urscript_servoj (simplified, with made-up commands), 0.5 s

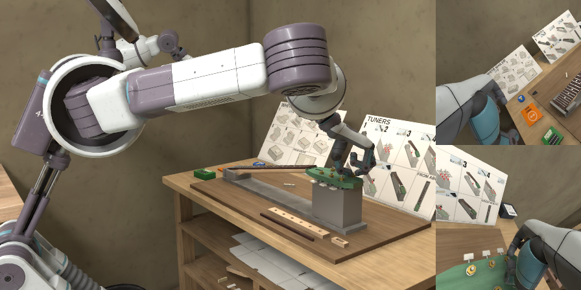R joints 138 48 -119 110 59 -75 100, 769 -243 170, 0 1 -100, 86 -51 0, 0, tips 20 44 134, 27 71 136, 9 55 79. L joints 115 97 -67 121 85 -73 26, 561 516 352, 0 0 -100, -100 0 0, 42, tips 22 -16 147, 21 -101 148, 9 -55 93. Torso joints 425. Base. Camera -18 -1274 566, 33 92 -23, 94 -35 -4
right: servoj([2.4027, 0.8302, -2.0824, 1.9269, 1.0327, -1.3020, 1.7498])
right: rq_move(255)
right: set_thumb([0.020, 0.044, 0.134])
right: set_index([0.027, 0.071, 0.136])
right: set_middle([0.009, 0.055, 0.079])
left: servoj([2.0053, 1.6936, -1.1713, 2.1156, 1.4799, -1.2680, 0.4550])
left: rq_move(166)
left: set_thumb([0.022, -0.016, 0.147])
left: set_index([0.021, -0.101, 0.148])
left: set_middle([0.009, -0.055, 0.093])
set_torso([0.425])
set_base([0.000, 0.000, 0.0000])

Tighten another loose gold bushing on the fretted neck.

right: servoj([2.3873, 0.7681, -2.0678, 1.8903, 1.0839, -1.4492, 1.9411])
right: set_thumb([0.026, 0.054, 0.129])
right: set_index([0.029, 0.061, 0.131])
right: set_middle([0.009, 0.056, 0.078])
left: servoj([2.0048, 1.6935, -1.1723, 2.1137, 1.4806, -1.2662, 0.4536])
left: set_thumb([0.021, -0.016, 0.147])
left: set_middle([0.009, -0.055, 0.092])
set_base([0.000, 0.000, 0.0004])
